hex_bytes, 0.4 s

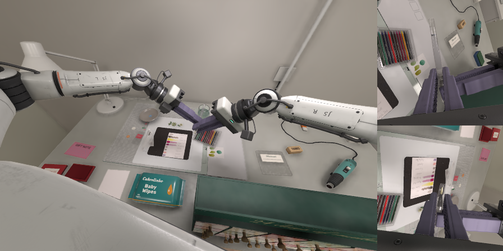R 35 413 347, -68 69 23, -69 -71 9, 13. L 35 406 381, 76 64 -12, 57 -75 -35, 11. Base. Head 21 49. Camera 613, 0 75 66, 100 0 0

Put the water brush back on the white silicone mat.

7CA7F97F48057E6801F897DC8018067F87D57F9FE9800800800800800
